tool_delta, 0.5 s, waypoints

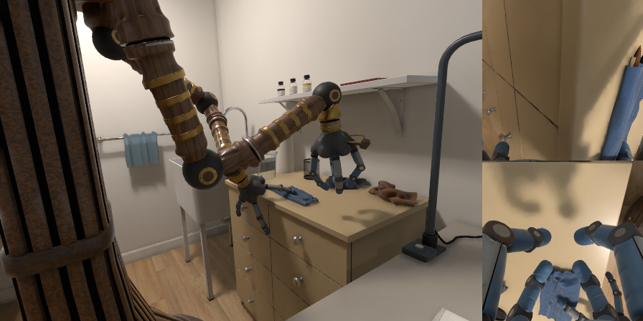R 296 239 758, 15 99 9, -96 12 27, 48, tips 0 -34 178, 34 0 179, 0 34 178, -34 0 179. L 85 395 1014, 50 75 43, 4 -52 85, 195, tips 0 137 159, 138 0 162, 0 -138 162, -137 0 162. Base. Camera 494, -1 18 98, 100 7 0

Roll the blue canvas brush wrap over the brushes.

R500500500500500500501t500500500i500500500m500501501r500500500 L493506510500501501500i500500500m500499500r499500499 B500500500
